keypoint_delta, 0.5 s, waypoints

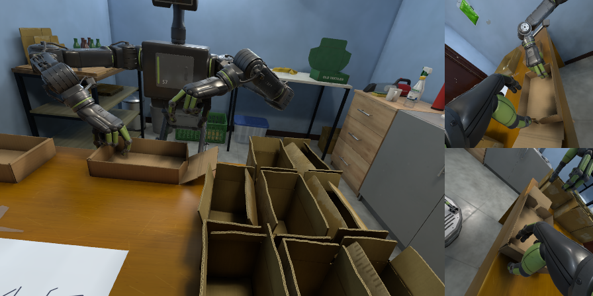R -296 353 609, 0 100 -1, 100 0 -4, 58, tips 15 10 124, 23 83 126, 6 84 125, -10 40 65, -22 39 59. L -71 231 594, -26 96 -13, 88 29 38, 66, tips 15 -6 125, 24 -87 125, 6 -87 125, -10 -40 66, -21 -39 60. Base. Camera 384, 5 46 89, 99 -11 0

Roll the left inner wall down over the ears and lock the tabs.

R517503495488494502479504502t500500500i500500500m500500500r500500501l501500501 L605522540496503502501495477t500500500i500500500m500500500r500500500l500500500 B500500500
